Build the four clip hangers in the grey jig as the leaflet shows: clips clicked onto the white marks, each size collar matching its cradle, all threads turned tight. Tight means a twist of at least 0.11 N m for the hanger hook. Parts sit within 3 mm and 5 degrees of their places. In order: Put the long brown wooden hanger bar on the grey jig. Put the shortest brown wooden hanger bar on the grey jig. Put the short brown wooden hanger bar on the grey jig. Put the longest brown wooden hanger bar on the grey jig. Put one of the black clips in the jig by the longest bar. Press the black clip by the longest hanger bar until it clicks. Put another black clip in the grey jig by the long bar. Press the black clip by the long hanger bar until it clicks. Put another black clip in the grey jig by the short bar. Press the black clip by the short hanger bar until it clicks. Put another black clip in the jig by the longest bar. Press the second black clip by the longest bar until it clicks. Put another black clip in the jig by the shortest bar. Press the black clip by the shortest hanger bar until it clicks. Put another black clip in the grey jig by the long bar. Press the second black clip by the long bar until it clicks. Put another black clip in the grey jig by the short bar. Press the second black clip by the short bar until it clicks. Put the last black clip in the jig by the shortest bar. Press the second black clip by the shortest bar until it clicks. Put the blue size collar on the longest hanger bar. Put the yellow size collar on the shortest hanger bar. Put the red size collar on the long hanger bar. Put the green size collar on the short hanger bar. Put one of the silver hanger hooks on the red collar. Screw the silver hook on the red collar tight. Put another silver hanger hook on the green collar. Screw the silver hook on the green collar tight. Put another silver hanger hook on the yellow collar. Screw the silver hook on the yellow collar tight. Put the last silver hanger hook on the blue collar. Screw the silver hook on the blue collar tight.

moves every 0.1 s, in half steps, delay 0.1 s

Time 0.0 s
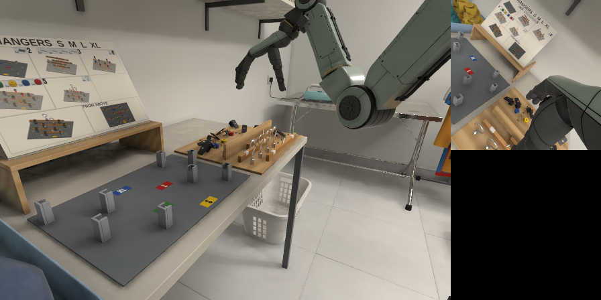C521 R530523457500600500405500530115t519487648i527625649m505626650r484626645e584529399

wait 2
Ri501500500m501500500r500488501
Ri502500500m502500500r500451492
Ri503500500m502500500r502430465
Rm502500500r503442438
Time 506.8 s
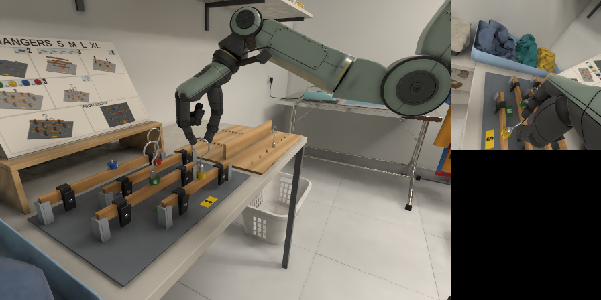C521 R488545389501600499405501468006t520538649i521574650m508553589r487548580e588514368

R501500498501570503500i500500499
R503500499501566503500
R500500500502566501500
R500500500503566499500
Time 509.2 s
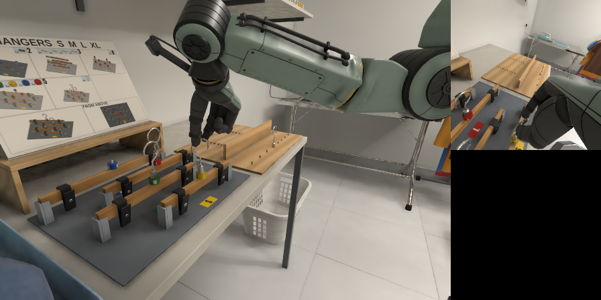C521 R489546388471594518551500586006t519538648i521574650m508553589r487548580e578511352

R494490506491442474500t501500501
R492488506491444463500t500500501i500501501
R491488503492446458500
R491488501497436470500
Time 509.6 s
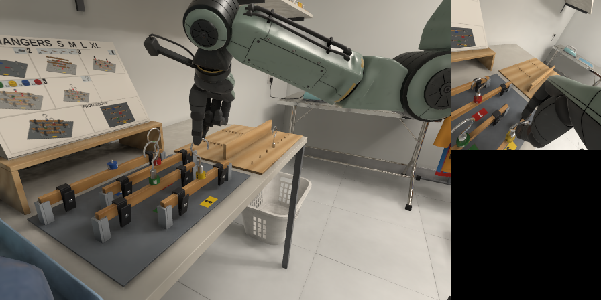C521 R488544389485599503517500598006t520538649i521574650m508553589r487548580e578511354

R496488501500426485500
R502488501501422496500
R504488499499422502500
R502494501499424502500
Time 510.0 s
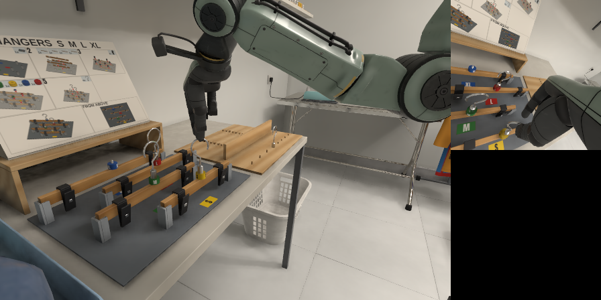C521 R487542389501600500464501593006t520539649i521575651m508553589r487548580e583513356

R500498500499426502500
R498500499499428502500
R500500500499432504500
R502500501497432503500
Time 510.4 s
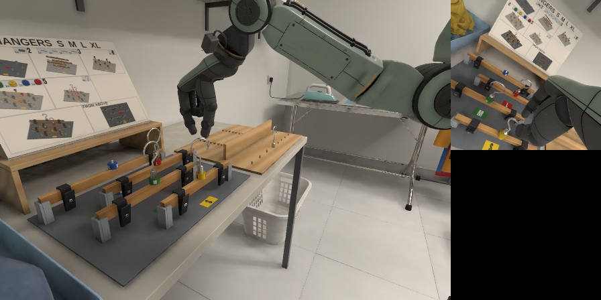C521 R487541389501600500419501559006t520539649i521575651m508553589r487548580e592516359

R502500501497430501500
R500500500499430502500
R498502499497430501500
R498502499498430499500
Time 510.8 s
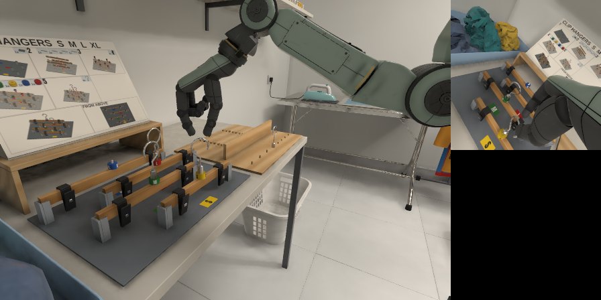C521 R488541389500600500401500510006t520539649i521575651m508553589r487548580e593516363

R500500500498426499500
R500498500498422499500
R500500500498418499500
R500500500498416499500
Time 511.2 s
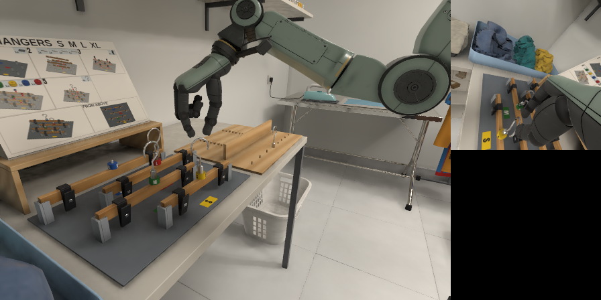C521 R487541389500600501411501455006t520539649i521575651m508553589r487548580e585512371

R500500500498414499500
R503502499499416502500
R505510497505428516500
R507520498509448526500
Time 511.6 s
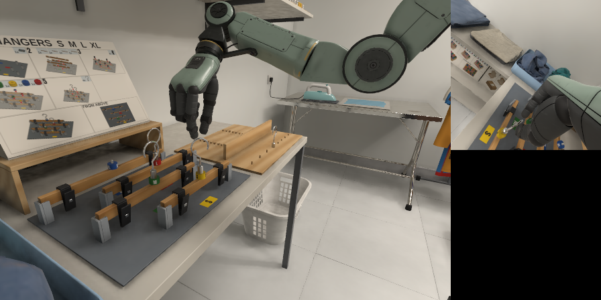C521 R487541389498600501456500410006t520539649i521575651m508553589r487548580e571504379

R505522497503486505500
R498516499493526481500
R493508502492558479500
R495506503495578488500
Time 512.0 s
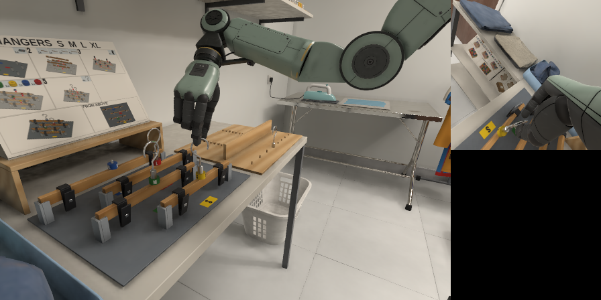C521 R488545388494600501468499405006t520539649i521575651m508553589r487548580e571503379

R500502500497584495500
R504498499498586499500t500499499i500499499
R503500499499582502500
R500502500502578501500
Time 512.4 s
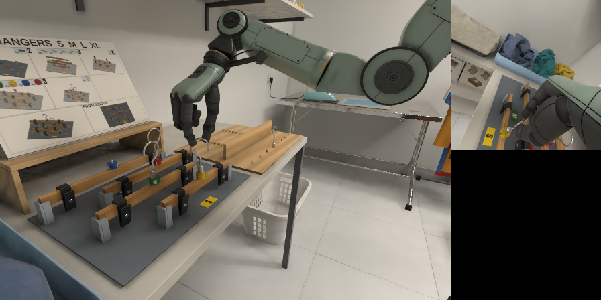C521 R488546389501600499419500441007t519538649i521575651m508553589r487548580e582511373

R500500500502576501500
R501500498502572501500t500501500
R503500499502568501500
R503500499502568501500
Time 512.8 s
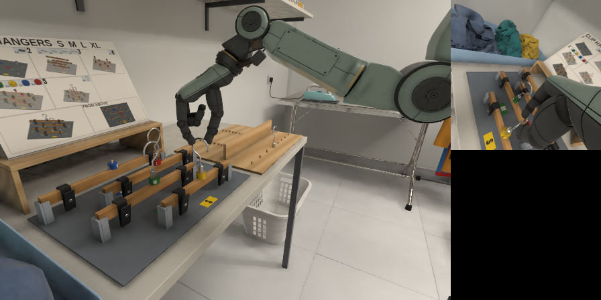C521 R487546389501600499400501494007t519537648i521574650m508553589r487548580e592516365

R500500500502568501500t501502500i499500500
R500500500502568501500
R500500500502568501500
R501500498503568499500
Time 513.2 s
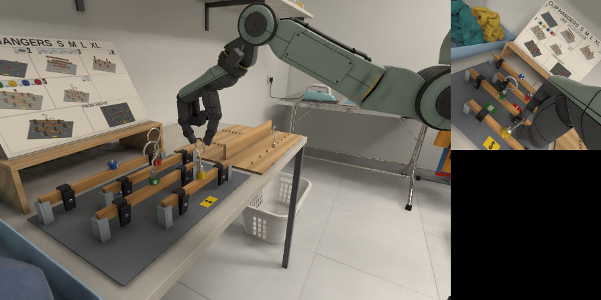C521 R488546389500600499410501544007t519538648i521574650m508553589r487548580e595517360

R499500497503568499500
R498502499503564499500t502501500
R500502500503556499500i499500500
R500502500500548500500
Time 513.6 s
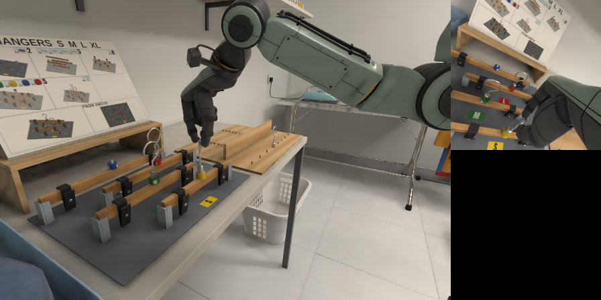C521 R488546389500600499443501582007t519538648i521575650m508553589r487548580e590516357

R501502498500546500500
R501502498501546498500i500499500
R500502500501546498500
R500502500500546500500t504502500
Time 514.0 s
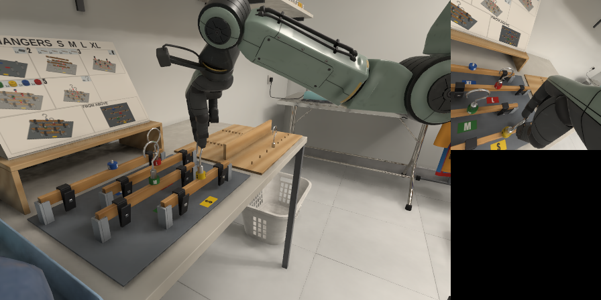C521 R488546389499600499472501596007t518538649i521575650m508553589r487548580e582513355

R503504499500542506500
R504504499501538515500i499498500
R507504498501534523500
R507504498502526521500t505503501
